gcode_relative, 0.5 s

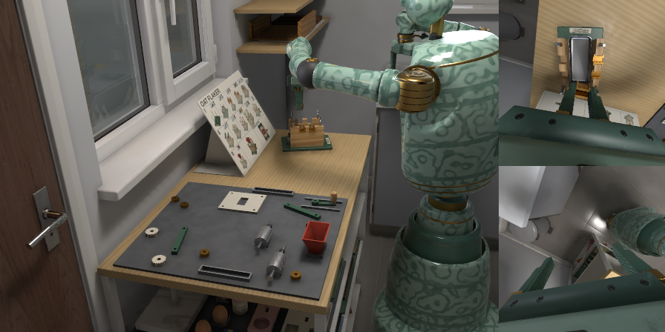R 324 -463 209, 1 0 -100, -86 50 0, 110. L 565 7 166, -1 1 -100, -35 94 2, 23. Base. Camera -279 1609 772, 51 -75 -43, -84 -54 -5

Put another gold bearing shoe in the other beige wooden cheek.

T1 G91 G1 X0.1 Y-0.3 Z-0.2
T2 G91 G1 X16.4 Y-38.5 Z-44.4 A-0.1 B0.0 C10.6 S0.0
